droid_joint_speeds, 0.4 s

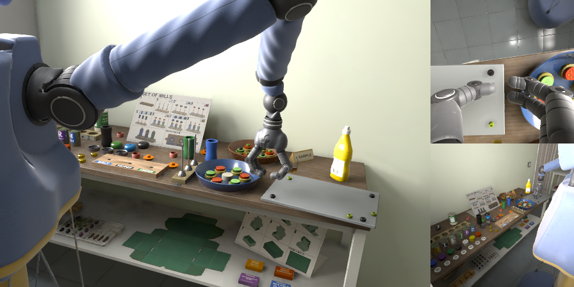R joints 20 122 -45 120 -57 16 41, 376 -744 79, 0 1 -100, 41 91 1, 21, tips 0 -23 158, 15 20 160, -15 20 160. Torso joints 550. Base. Camera -792 -680 577, 94 10 -32, 12 -99 5

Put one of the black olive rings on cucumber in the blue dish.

[0.00, -0.04, -0.16, -0.13, 0.08, -0.02, -0.15, 0.87, 0.000, 0.000, 0.000, 0.000, 0.004, 0.000, 0.000, 0.000, 0.000, 0.000, 0.000, 0.000, 0.000]
